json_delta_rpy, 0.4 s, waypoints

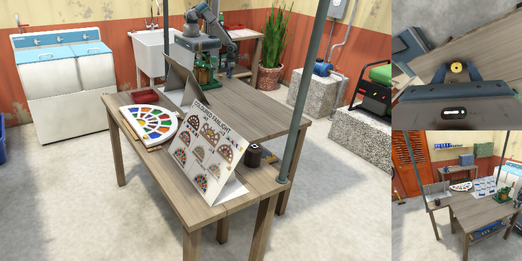R 43 569 16, 1 0 -100, 34 94 1, 50. Base. Camera 1431 2308 870, -45 -72 -53, -85 52 3

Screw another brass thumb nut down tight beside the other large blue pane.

{"arm": {"position": {"x": 0.0, "y": -0.4, "z": -0.5}, "rotation": {"roll": 0.1, "pitch": 0.0, "yaw": 0.0}, "grip": 0.11}}
